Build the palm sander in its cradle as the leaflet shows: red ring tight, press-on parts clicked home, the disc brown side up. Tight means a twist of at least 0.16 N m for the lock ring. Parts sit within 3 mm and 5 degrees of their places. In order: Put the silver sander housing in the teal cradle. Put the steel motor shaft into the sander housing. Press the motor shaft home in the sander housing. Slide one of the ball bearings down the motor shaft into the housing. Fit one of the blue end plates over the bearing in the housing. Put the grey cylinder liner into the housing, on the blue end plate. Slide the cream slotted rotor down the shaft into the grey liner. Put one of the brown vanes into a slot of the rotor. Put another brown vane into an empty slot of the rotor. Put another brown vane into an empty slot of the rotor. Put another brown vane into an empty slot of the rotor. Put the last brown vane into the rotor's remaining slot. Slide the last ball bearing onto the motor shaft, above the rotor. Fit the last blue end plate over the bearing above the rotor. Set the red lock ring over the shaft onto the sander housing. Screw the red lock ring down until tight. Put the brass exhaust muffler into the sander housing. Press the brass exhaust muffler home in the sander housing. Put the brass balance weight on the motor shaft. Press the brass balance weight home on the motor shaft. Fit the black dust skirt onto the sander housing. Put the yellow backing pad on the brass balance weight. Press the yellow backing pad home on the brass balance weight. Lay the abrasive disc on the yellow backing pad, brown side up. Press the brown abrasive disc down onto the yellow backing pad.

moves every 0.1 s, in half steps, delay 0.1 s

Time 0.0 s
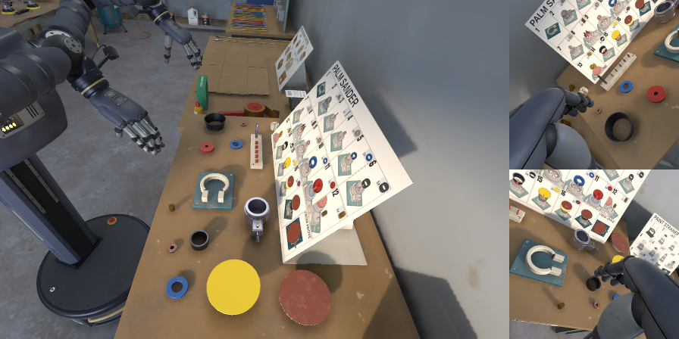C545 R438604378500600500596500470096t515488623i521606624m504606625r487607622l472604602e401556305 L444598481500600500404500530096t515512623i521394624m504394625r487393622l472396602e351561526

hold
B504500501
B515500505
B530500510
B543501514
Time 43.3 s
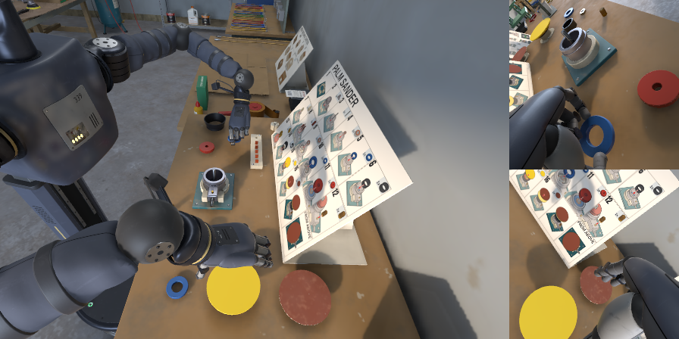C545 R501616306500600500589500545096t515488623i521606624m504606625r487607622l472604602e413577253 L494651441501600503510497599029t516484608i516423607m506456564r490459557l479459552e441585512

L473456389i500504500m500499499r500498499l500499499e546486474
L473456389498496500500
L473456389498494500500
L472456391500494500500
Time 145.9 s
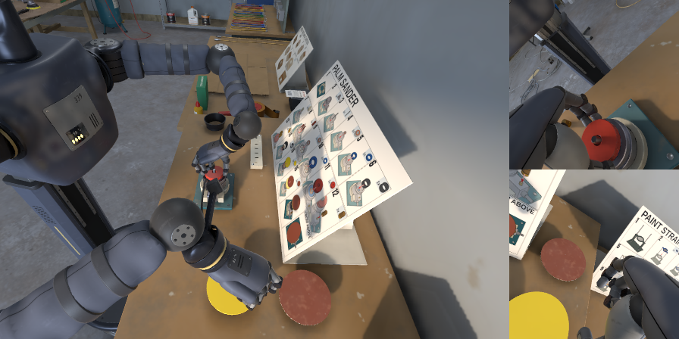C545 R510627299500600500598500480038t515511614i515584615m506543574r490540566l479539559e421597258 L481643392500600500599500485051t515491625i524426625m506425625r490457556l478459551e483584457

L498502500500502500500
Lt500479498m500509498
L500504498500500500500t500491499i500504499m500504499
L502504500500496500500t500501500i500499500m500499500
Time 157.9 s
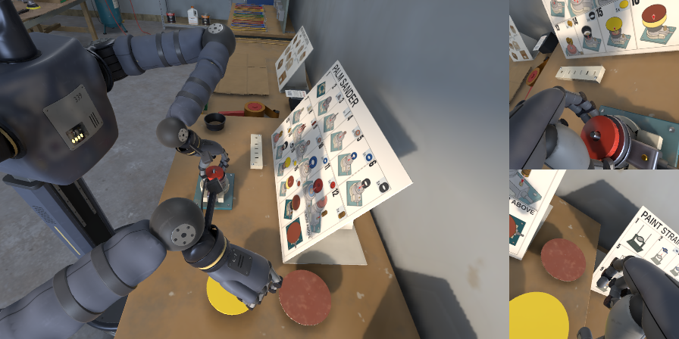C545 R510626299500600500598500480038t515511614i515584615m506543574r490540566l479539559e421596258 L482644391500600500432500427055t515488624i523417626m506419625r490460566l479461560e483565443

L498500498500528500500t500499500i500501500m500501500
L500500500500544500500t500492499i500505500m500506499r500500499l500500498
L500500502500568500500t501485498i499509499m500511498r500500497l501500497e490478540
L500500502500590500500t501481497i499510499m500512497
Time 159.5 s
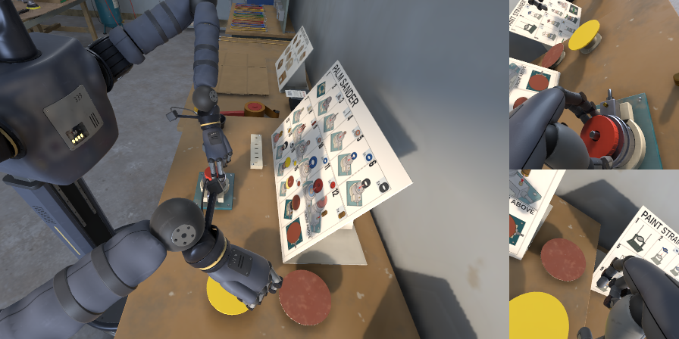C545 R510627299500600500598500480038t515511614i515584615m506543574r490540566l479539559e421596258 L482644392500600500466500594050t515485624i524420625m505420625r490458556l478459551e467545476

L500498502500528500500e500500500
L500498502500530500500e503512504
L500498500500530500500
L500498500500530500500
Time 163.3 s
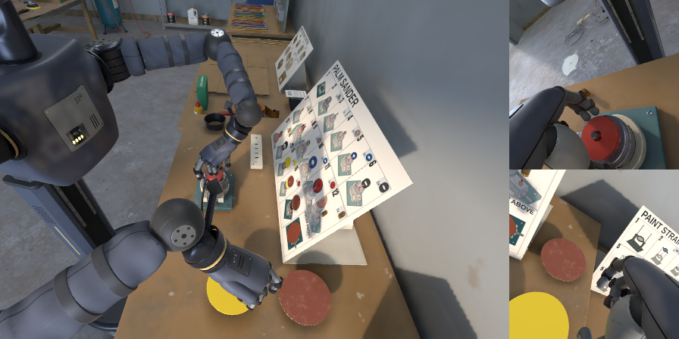C545 R510626299500600500598500480038t515511614i515584615m506543574r490540566l479539559e421596258 L482644392500600501578499563066t515494625i524413626m506412626r490459561l479461556e475576477

L498500500498398500500r500499503
L498498498498414500500r500500502l500500502e465462546
L498500498500430500500e479448518
L498500500500438498500l500500502
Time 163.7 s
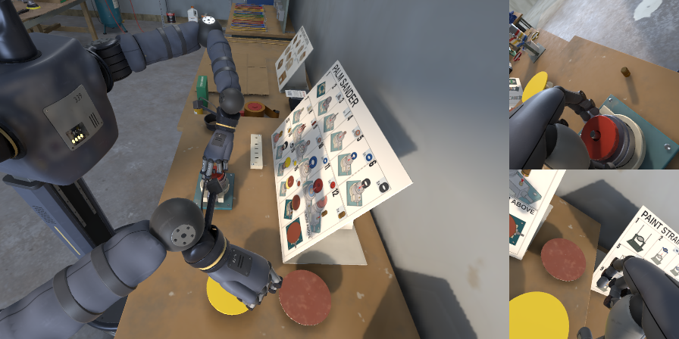C545 R510626299500600500598500480038t515511614i515584615m506543574r490540566l479539559e421597258 L482644392500600500519500598066t515494625i524413626m506412626r490460565l478461558e469567486

L498500500500442498500
L496500501500446500500e491482506
L496500501500448502500l501500501e494522515
L498500500500448500500e497550521
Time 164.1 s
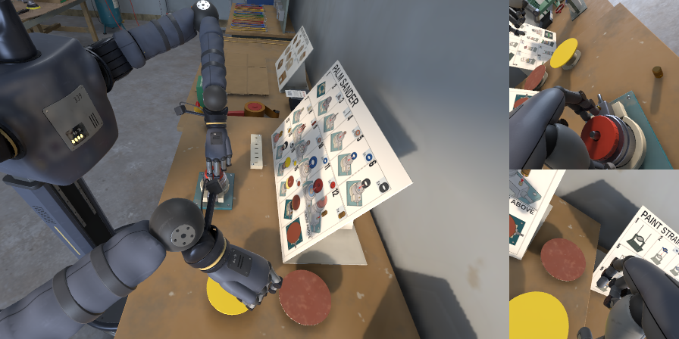C545 R510627299500600500598500480038t515511614i515584615m506543574r490540566l479539559e421597258 L481644392500600501478499597066t515494625i524413626m506412626r490460566l478461559e466564488

L502500500500442500500
L502500500500430500500
L502498498500420498500
L499498496500410498500
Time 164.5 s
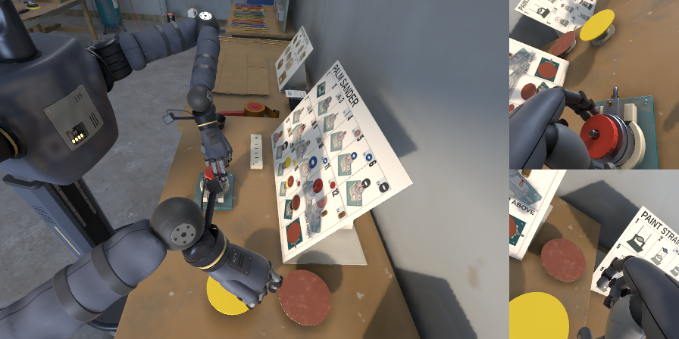C545 R510626299500600500598500480038t515511614i515584615m506543574r490540566l479539559e421597258 L481644392499600500430499571066t515494625i524413626m506412626r490460566l479461560e469572487

L500500498500400500500
L500500498500396500500e556516395
L500500498502394500500
L500500498502394500500e543510381
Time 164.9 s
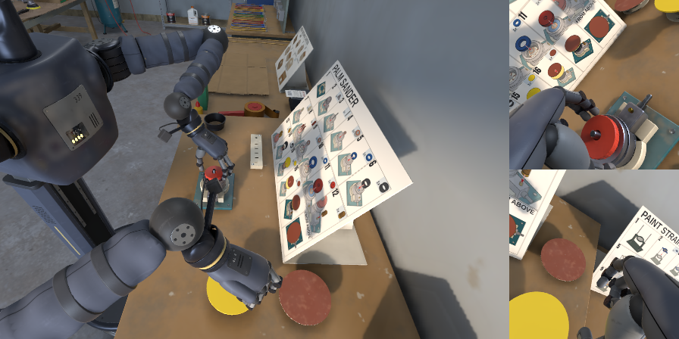C545 R510626299500600500598500480038t515511614i515584615m506543574r490540566l479539559e421597258 L482643392500600499401500513066t515494625i524413626m506412626r490460566l479461560e479577469

L498502498502394502500e531476379
L500502498504394501500e519440381
L500500498504396501500e504422392
L500498500504428501500e499444433
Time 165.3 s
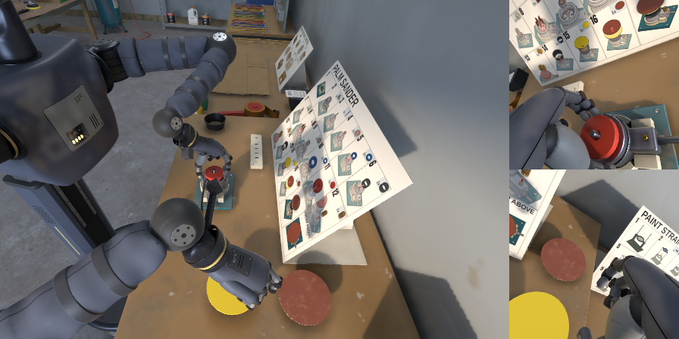C545 R510626299500600500598500480038t515511614i515584615m506543574r490540566l479539559e421597258 L482644391500600499421499439066t515494625i524413626m506412626r490460566l479461560e484568445

L500498500502470502500
hold
hold
hold
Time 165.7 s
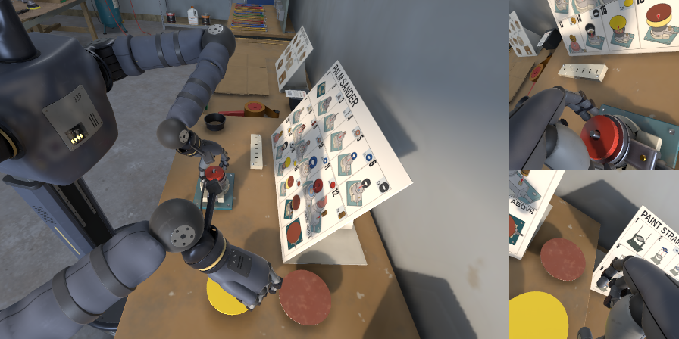C545 R510626299500600500598500480038t515511614i515584615m506543574r490540566l479539559e421596258 L482644391500600500436500423066t515494625i524413626m506412626r490460566l479461560e483565442

hold
hold
hold
hold
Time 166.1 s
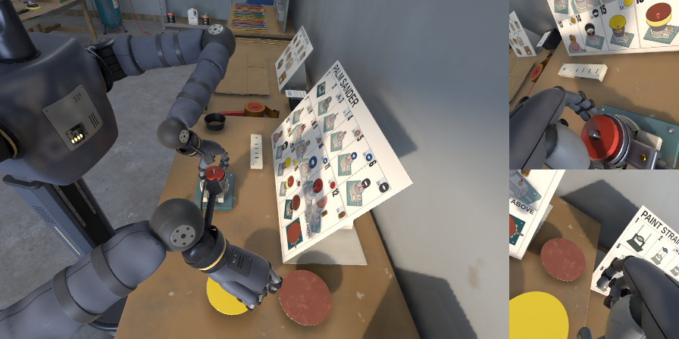C545 R510626299500600500598500480038t515511614i515584615m506543574r490540566l479539559e421596258 L482644391500600500436500423066t515494625i524413626m506412626r490460566l479461560e483565442

L500502500500502500500t500496500i500504500m500505500
L500502498500504500500
L498500500500506500500t500496500i500504500m500505500
L498498500500508500500t500496500i500504500m500502500
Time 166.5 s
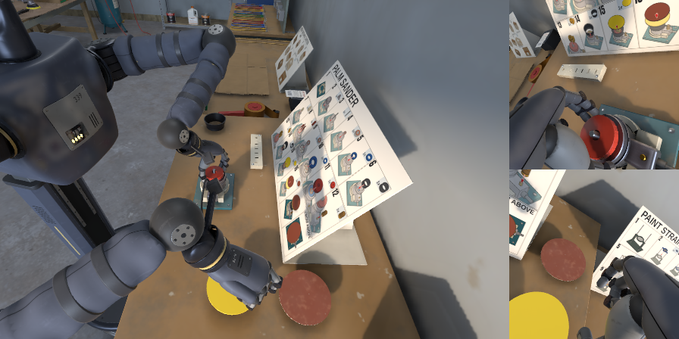C545 R510626299500600500598500480038t515511614i515584615m506543574r490540566l479539559e421596258 L482644391500600500434500425059t515491625i524416626m506416626r490460566l479461560e483565442

L500500500500510500500t500496500i500504500m500500499
L500500500500514500500t500496500i499500500
L500498500500528498500t500496500
L498500500500546500500t500496500i500499500e493480521
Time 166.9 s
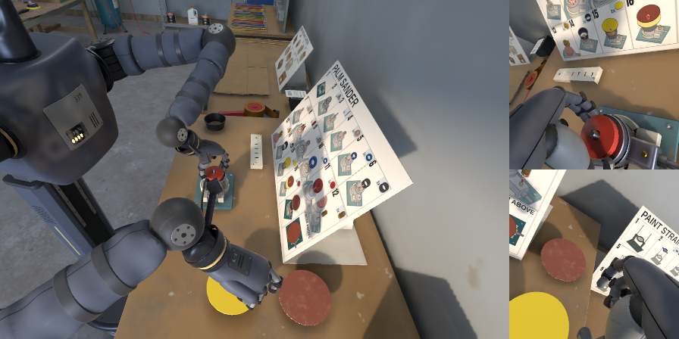C545 R510626299500600500598500480038t515511614i515584615m506543574r490540566l479539559e421596258 L482644391500600500425500434055t515486625i523416626m506416625r490460566l479461560e483564444

L498500500500572500500t500496500
L500498502500594500500t500498500i500501500m500502501
L501498504498602500500t500491499i500505500m500506500r500500498l500500498e476478589
L499500504498604500500t500483497i499509499m500509499r500500497
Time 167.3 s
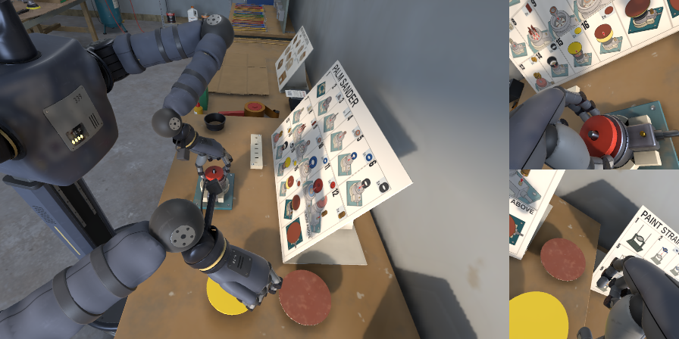C545 R510626299500600500598500480038t515511614i515584615m506543574r490540566l479539559e421597258 L482644391499600500400499491053t516485625i524417626m506417625r490460566l479461559e480559457

L499500504500604500500t500480496i499509499m500509498l501500497e461486608
L501500504500604500500t499479496i499510499m500511498r500500497
L502498502498604500500r500500497l501499497e452480587
L502498502498600500500m500511498
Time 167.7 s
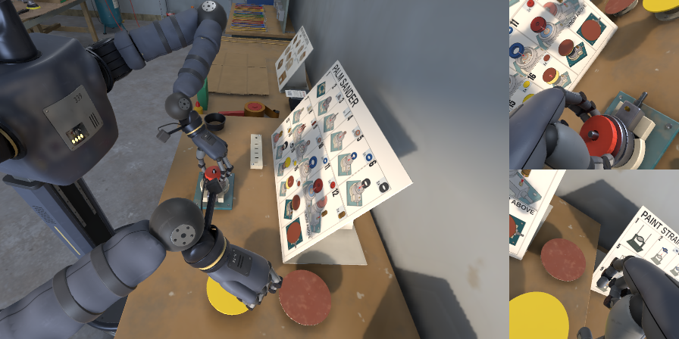C545 R510626299500600500598500480038t515511614i515584615m506543574r490540566l479539559e421596258 L481644391500600501423499564051t516484624i524418625m506417625r490460562l479461556e471556477

L502498502498574500500r500500497l500500498e473460519
L504498499498546500500r500500497l500500498
L504498499498532500500
L502498500498528500500r500499498l500499498
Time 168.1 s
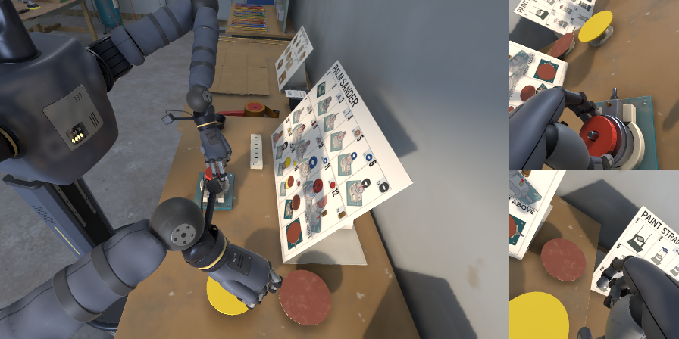C545 R510627299500600500598500480038t515511614i515584615m506543574r490540566l479539559e421596258 L481644392500600500457500590051t516484625i524419625m506418625r490460559l479460553e467548478

L502498500500528500500e496474478
L502498500500530500500e499490492
L504498499500530500500t499479496r500499499l500499499e500502500
L504498499500528500500e502512510
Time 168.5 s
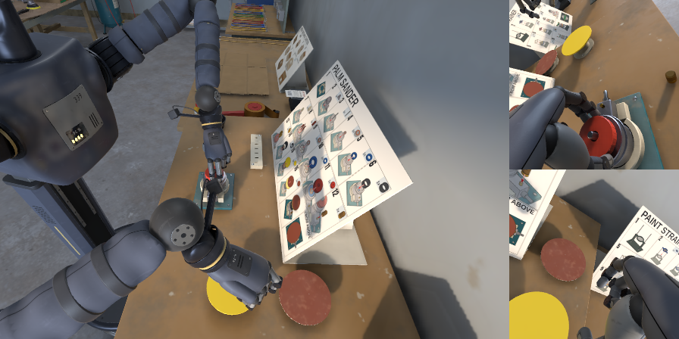C545 R510626299500600500598500480038t515511614i515584615m506543574r490540566l479539559e421596258 L481644392500600501477499597051t516484625i524419625m506418625r490459557l479459552e467545476

L504498497500528500500
L502500498498530500500r499499499
L502500500498530500500e505574542
L502498500500530500500
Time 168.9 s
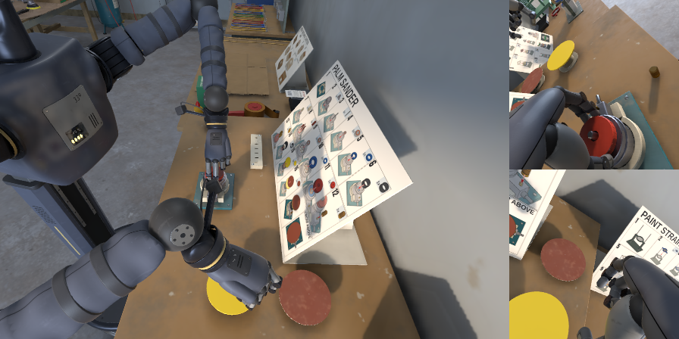C545 R510626299500600500598500480038t515511614i515584615m506543574r490540566l479539559e421596258 L482644392500600500499500600051t516484625i524419625m506418625r490458556l478458551e468556483

L502498498500530500500e505558519
L502498498500532500500e507564515
L502498500500554502500e513574506
L504500499500582502500
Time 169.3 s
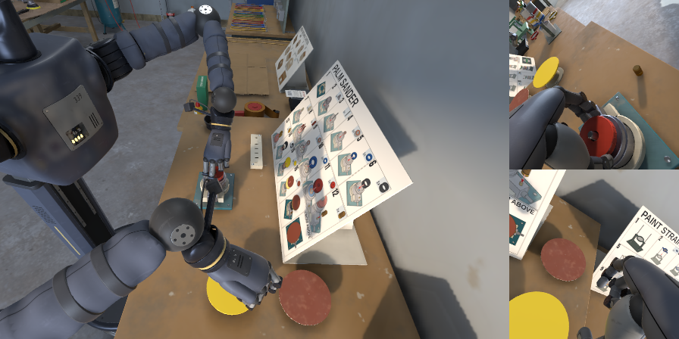C545 R510626299500600500598500480038t515511614i515584615m506543574r490540566l479539559e421596258 L482644392501600501521499598051t516484625i524419625m506418625r490458556l478458551e470569485

L504500497498598502500
L501498496498604500500e541524430
L501498496500606500500
L499498496500606502500e539508408
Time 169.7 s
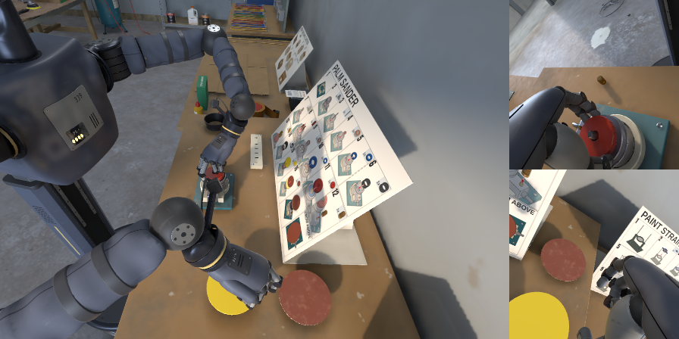C545 R510626299500600500598500480038t515511614i515584615m506543574r490540566l479539559e421597258 L482644392501600500580500559051t516484625i524419625m506418625r490458556l478458551e478577472

L499498496500606502500
L497498496502602500500e526502413
L498498498502570500500
L498498498502530502500
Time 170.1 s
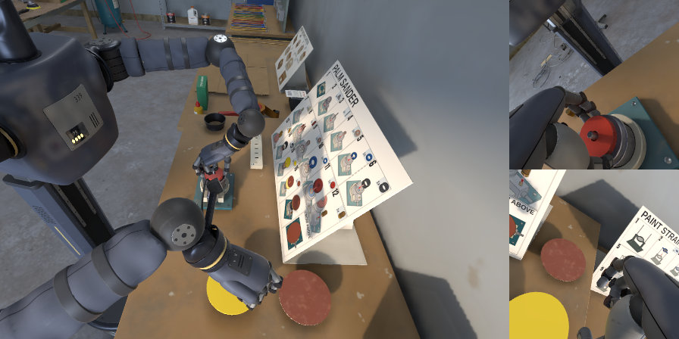C545 R510627299500600500598500480038t515511614i515584615m506543574r490540566l479539559e421596258 L482644391500600499599500486051t516484625i524419625m506418625r490458556l478458551e483577456

hold
Lt498479496m501511498r500499499l500500499
Lt498482497i499508499m501509498
L498498498502498500500t499493499i500503500m500504499l501500500
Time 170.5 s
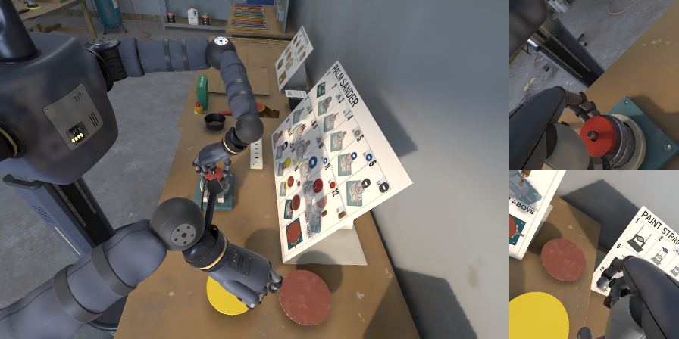C545 R510627299500600500598500480038t515511614i515584615m506543574r490540566l479539559e421596258 L483644391500600500599500483051t515484625i524419625m506418625r490457556l478458551e483577455

L498498498500494500500t501500500i500499500m499500500r500501501l500500501
L498498500500490500500t501502500i500498500m499498500
L498498500500486500500t500503500i499497500m500497500
L498500500500476500500t500503500i500496500m500495500e496494515
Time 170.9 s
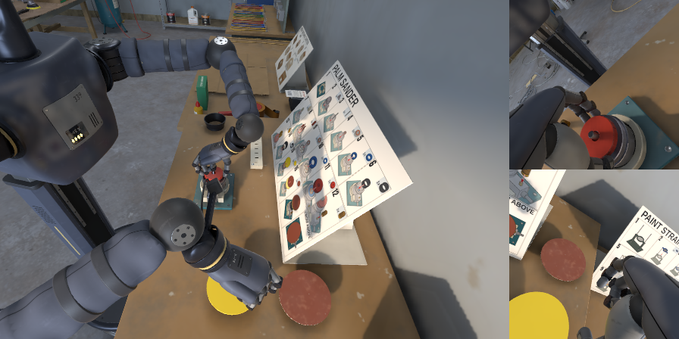C545 R510626299500600500598500480038t515511614i515584615m506543574r490540566l479539559e421596258 L482644391500600500599500488055t516487625i524417625m506416625r490458557l478458552e483578456

L498500502500464500500t499508500i500495500m500495500r500500502l501502502
L500500502500438500500i500497500m500498500r500503503l501501502
L500500502500412500500t499504500r500501506l501502505e476500575
L499500504500398500500r500501504
